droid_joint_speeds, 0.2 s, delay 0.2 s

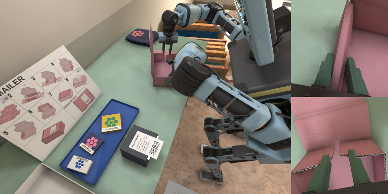R joints 143 51 -99 99 -77 93 -56, 534 -286 81, -1 1 -100, -97 -22 1, 30. L joints 149 -2 -108 103 81 -80 119, 485 -60 39, 50 9 -86, 22 -98 2, 22. Torso joints 264. Base. Camera 423 593 641, 19 -63 -75, -96 -27 -2

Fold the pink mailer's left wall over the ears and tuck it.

[0.00, 0.00, 0.00, 0.00, 0.00, 0.00, 0.00, 0.73, 0.00, 0.00, 0.01, 0.00, 0.00, 0.00, 0.00, 0.88, 0.000, 0.000, 0.000, 0.00]
